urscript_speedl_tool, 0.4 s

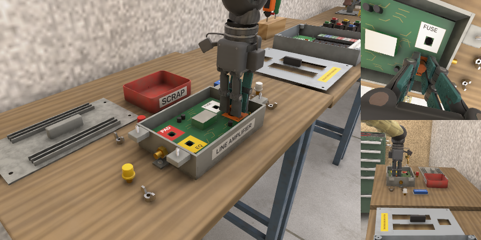R 114 297 546, 0 100 0, 68 0 74, 14. Camera 352, -1 52 85, 100 1 0

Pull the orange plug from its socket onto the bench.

speedl(in_tool([0.001, 0.002, -0.037, 0.00, 0.00, 0.00]), a=5)
rq_move(255)
